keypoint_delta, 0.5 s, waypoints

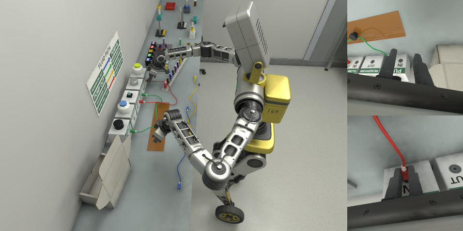R -191 999 1294, -42 91 5, -11 0 -99, 13. L -99 887 700, -37 90 22, -51 0 -86, 32. Base. Camera 1047, -2 72 69, 100 3 0

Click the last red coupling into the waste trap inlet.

R483504503489495488492495514 L497502501501500500501499500 B500500500
